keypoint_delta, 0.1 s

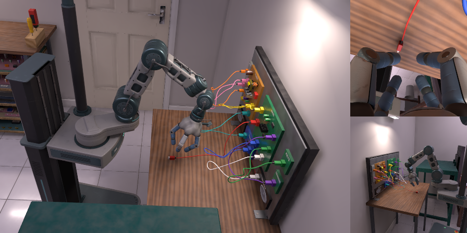R 112 954 982, -32 94 -13, -30 -23 -93, 46, tips 0 -33 157, 32 0 157, 0 32 157, -33 0 158. Base. Camera 1068, 6 62 78, 100 -9 0

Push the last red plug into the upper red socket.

R488510497498499509474492511t500500500i500500500m500500500r500500500 B500500500
